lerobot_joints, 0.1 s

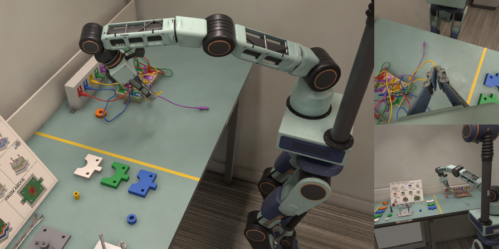R joints -33 60 -22 39 8 114 160, 521 201 1091, -42 -33 -84, -62 79 0, 3. Torso joints 405. Base. Camera 27 1138 1928, 27 -69 -68, -93 -36 0
{"j1.pos": -33.1, "j2.pos": 59.7, "j3.pos": -21.9, "j4.pos": 39.0, "j5.pos": 7.8, "j6.pos": 114.2, "j7.pos": 159.6, "grip.pos": 2, "t1.pos": 405.4, "forward.pos": 0.0, "left.pos": 0.0, "turn_left.pos": 0.0}

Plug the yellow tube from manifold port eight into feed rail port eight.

{"j1.pos": -32.8, "j2.pos": 59.5, "j3.pos": -21.9, "j4.pos": 39.5, "j5.pos": 9.0, "j6.pos": 113.8, "j7.pos": 162.0, "grip.pos": 0, "t1.pos": 405.4, "forward.pos": 0.3, "left.pos": 0.0, "turn_left.pos": 0.0}
